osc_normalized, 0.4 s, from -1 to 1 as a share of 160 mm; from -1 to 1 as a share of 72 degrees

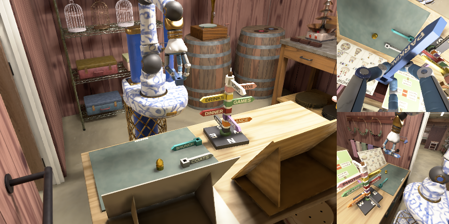R 431 -11 353, 26 -6 -97, 11 99 -3, 25, tips 0 -13 148, 14 11 147, -25 16 147. Base. Camera 1335 -412 731, -82 32 -48, 38 92 -4

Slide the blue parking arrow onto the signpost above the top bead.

[-0.005, 0.570, 0.167, 0.000, 0.002, 0.011, 0.86, 0.000, 0.000, 0.000, 0.000, 0.000, 0.000, 0.000, 0.000, 0.000, 0.000, 0.000, 0.000]
